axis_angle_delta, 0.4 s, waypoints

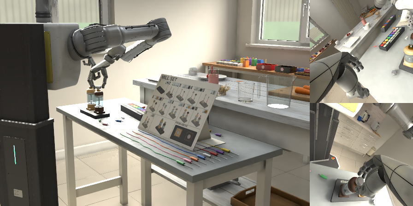R 478 -2 174, 0 0 -100, -58 82 0, 31, tips 15 27 134, 26 75 136, 7 74 135, -11 46 60. L 702 235 221, -3 -1 -100, -53 85 0, 61, tips 12 -12 134, 25 -89 135, 7 -89 135, -11 -44 71. Base. Camera -1281 -1116 529, 89 39 -22, 40 -92 0

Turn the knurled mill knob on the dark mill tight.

right position: 0.0 -0.1 0.0; rotation: 0.00 0.00 1.00 15.7; gripper: 3.1; thumb: 0.0 -0.1 0.0; index: 0.0 -0.1 0.0; middle: 0.0 0.0 0.0; ring: 0.0 -0.2 0.9
left position: 0.0 0.0 0.0; rotation: 1.00 0.00 0.03 0.1; thumb: 0.0 0.0 0.0; middle: 0.0 0.0 0.0; ring: 0.0 0.0 0.0
base: 0.0 0.0 0.0
